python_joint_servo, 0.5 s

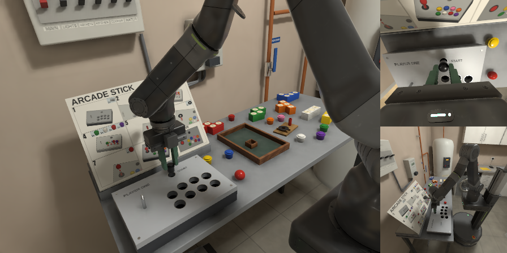R joints -38 43 88 0 49 38, 491 254 903, 0 0 -100, 0 -100 0, 26. Torso joints 468. Base. Camera -24 470 1305, 77 -45 -46, -54 -84 -9
arm.servo_j([-0.662, 0.746, 1.539, 0.000, 0.854, 0.662])
arm.gripper.move(0.026)
torso.move(0.468)
base.move(0.000, 0.000, 0.000)

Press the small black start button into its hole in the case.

arm.servo_j([-0.662, 0.761, 1.544, -0.001, 0.834, 0.662])
arm.gripper.move(0.016)
